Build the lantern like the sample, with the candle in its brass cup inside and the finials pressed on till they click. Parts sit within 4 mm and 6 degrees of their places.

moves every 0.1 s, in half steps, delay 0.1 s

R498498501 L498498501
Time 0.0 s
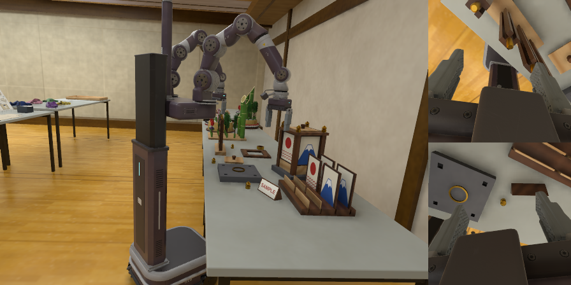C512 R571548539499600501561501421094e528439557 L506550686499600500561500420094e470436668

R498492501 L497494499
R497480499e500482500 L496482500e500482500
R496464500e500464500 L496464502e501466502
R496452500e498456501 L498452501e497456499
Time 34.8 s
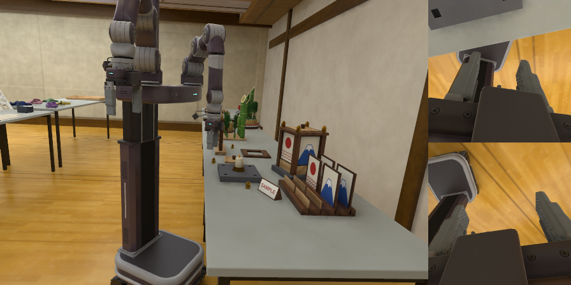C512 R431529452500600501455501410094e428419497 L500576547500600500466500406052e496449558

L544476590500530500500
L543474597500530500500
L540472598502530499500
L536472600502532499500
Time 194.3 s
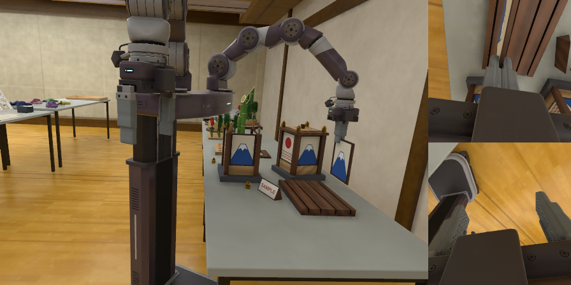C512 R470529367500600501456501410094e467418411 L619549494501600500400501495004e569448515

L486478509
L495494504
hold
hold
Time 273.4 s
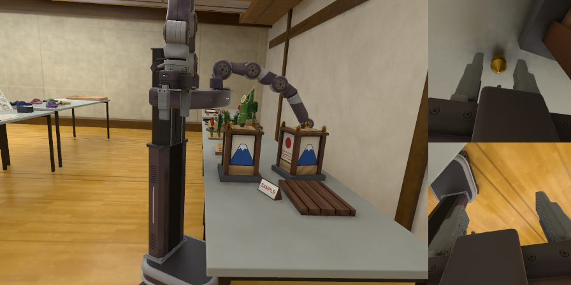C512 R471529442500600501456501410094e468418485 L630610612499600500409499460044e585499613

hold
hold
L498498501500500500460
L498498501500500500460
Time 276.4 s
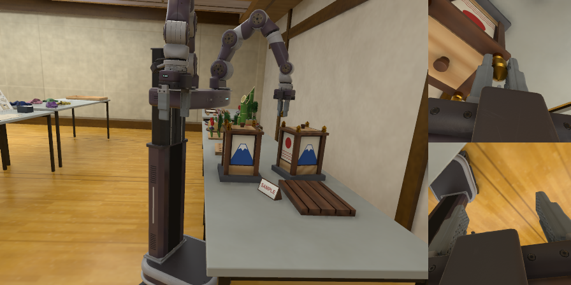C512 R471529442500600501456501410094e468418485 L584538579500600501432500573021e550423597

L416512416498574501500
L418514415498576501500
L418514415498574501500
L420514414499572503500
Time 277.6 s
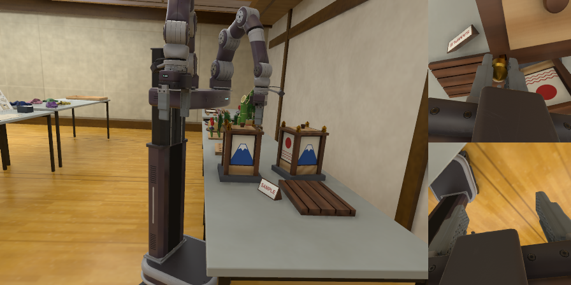C512 R471529442500600501456501410094e468418486 L551545542500600500533500594021e533427573

L509524509
L506516508
hold
hold
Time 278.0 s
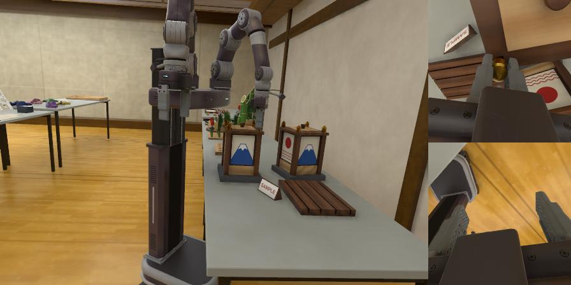C512 R471529441500600501456501410094e468418485 L552548543500600500533500594021e534429571

hold
L499500503
hold
L499502503
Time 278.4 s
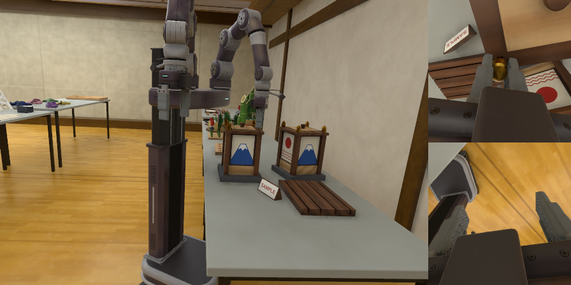C512 R471529442500600501456501410094e468418485 L552548543500600500533500594021e534429571

L499504503
L499506503
L499506503
L499506503
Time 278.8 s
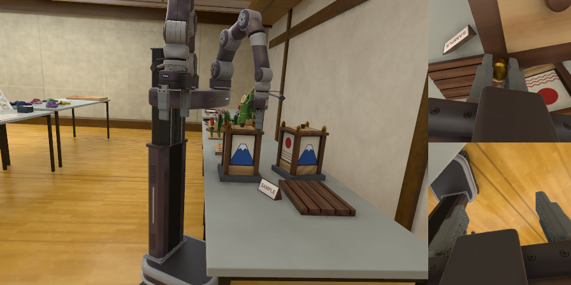C512 R471529441500600501456501410094e468418485 L552550543500600500533500594021e535430571

L499506503
L499506503
L499506503
L499504503
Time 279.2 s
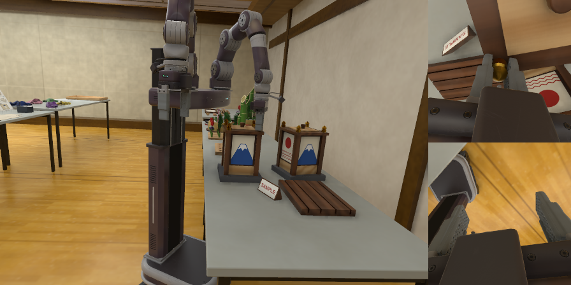C512 R471529441500600501456501410094e468418485 L552551543500600500533500594021e535431570

L499498503
hold
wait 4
L499498503500500500510
L499498503500500500509
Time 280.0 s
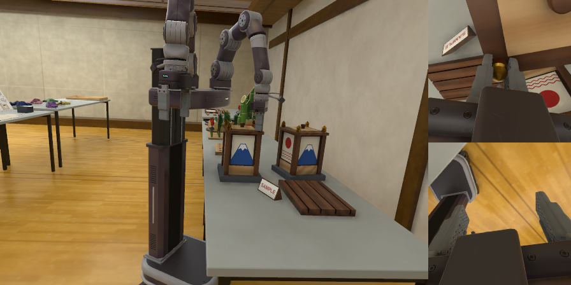C512 R471529441500600501456501410094e468418485 L552551543500600500533500594021e535431570

hold
L499490503
L499472503
L499462503
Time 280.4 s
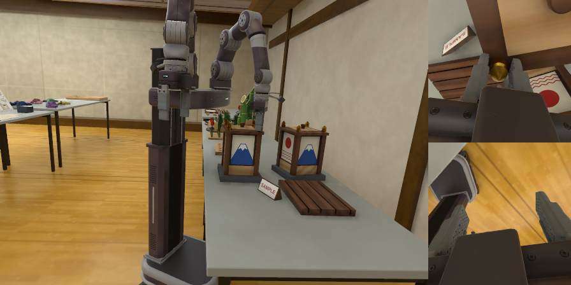C512 R471529441500600501456501410094e468418485 L552551543500600500533500594030e535431570

L501462502
L500474504
hold
L499498503
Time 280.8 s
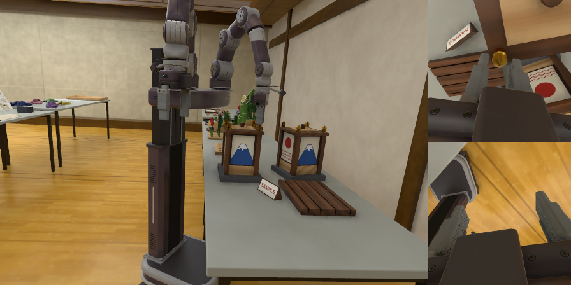C512 R471529442500600501456501410094e468418485 L552543543500600500533500594030e533426574

L501498502500500500470
hold
hold
hold
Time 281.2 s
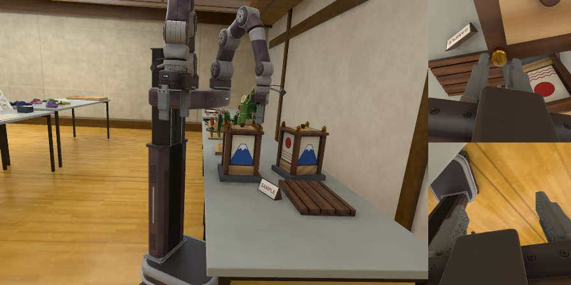C512 R471529441500600501456501410094e468418485 L552543543500600500533500594030e533426574

hold
hold
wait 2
L499500503
L499506503
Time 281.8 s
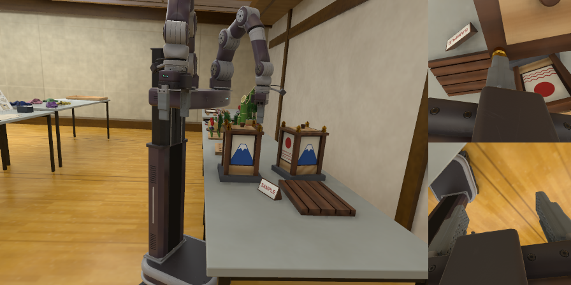C512 R471529441500600501456501410094e468418485 L552543543500600500533500594000e533426574

L499510503
L499512503
L497516504
L498518505
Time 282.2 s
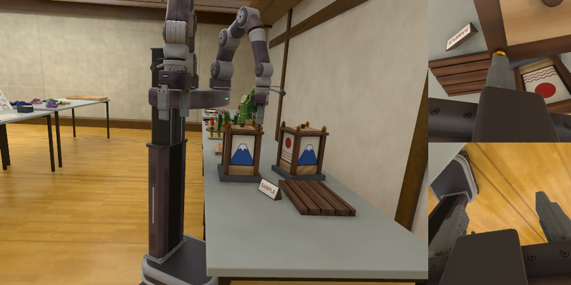C512 R471529442500600501456501410094e468418485 L552544543501600500533500594000e533427573

L498520505
hold
hold
L500496504
L501468511501498502510
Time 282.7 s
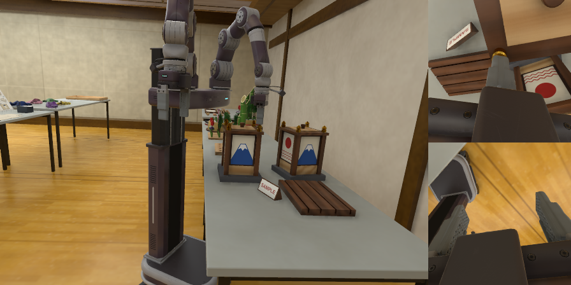C512 R471529442500600501456501410094e468418485 L552544543501600499533500595000e533427573

L508436527501488502509
L515424550500476500512
L522442580500460500500
L531468603500448500522
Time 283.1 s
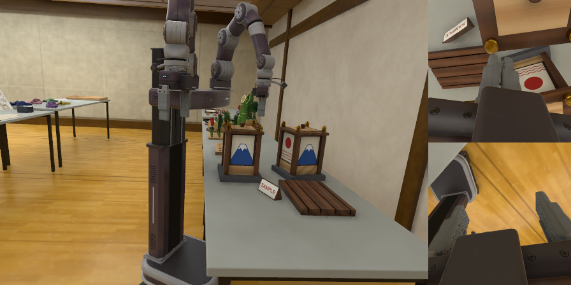C512 R471529441500600501456501410094e468418486 L554534548500600500524500597016e530419582

L534484610501442502500
L535488612503442501515
L537486611502442499500
L535486612502442499515
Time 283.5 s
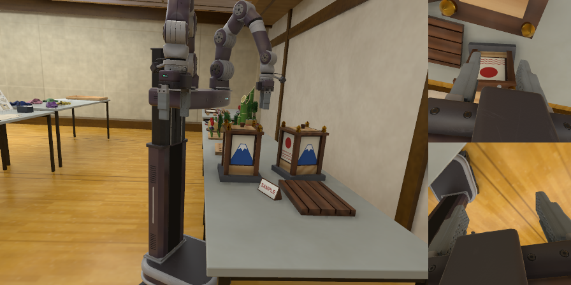C512 R471529442500600501456501410094e468418485 L561529571499600499483501599052e530414596

L534486614502440499500
L534486614502440499513
L536486614504442500500
L536486614504442500500
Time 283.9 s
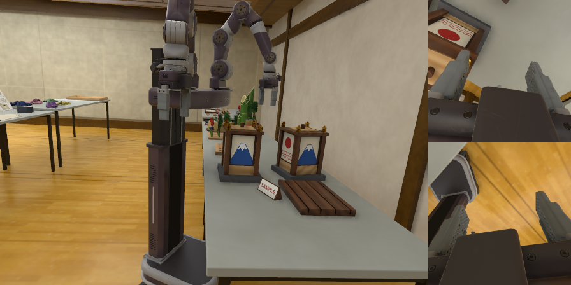C512 R471529442500600501456501410094e468418485 L568526594500600498442502582080e530412608

L535486612504442500500
L533486613503442501500
L534486614502442499500
L534486614504442498500
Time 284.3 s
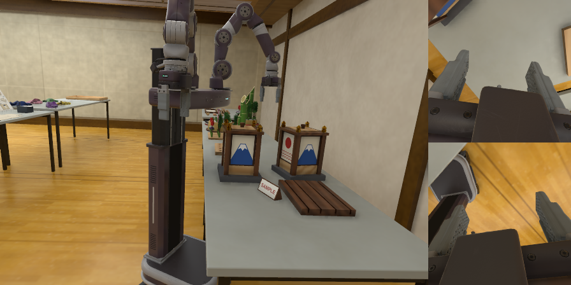C512 R471529442500600501456501410094e468418485 L576523618499600498413500549080e532412616

L534486610504444500500
L532486605503446501500
L525490586503456501500
L517492560504468498500
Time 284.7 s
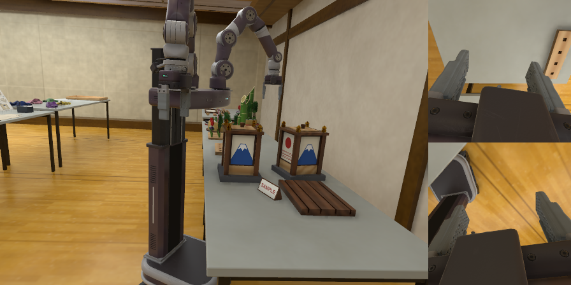C512 R471529442500600501456501410094e468418485 L583520641499600498400500509080e537414625

L509496533
L501498513502494499500
hold
L500498500
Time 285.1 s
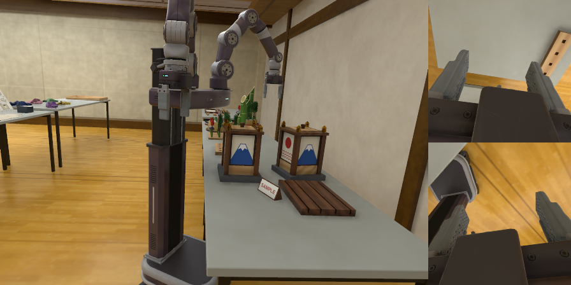C512 R471529442500600501456501410094e468418485 L586519649500600499400500494080e539415629

hold
hold
hold
hold
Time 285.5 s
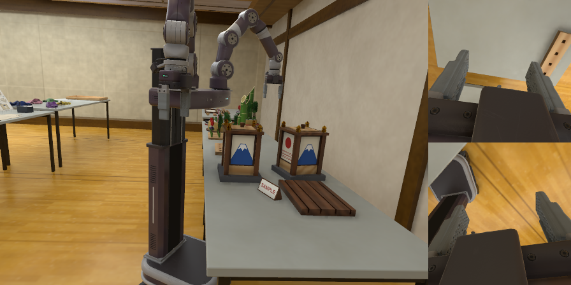C512 R471529442500600501456501410094e468418485 L586519649500600500400500494080e539415629

hold
hold
hold
hold
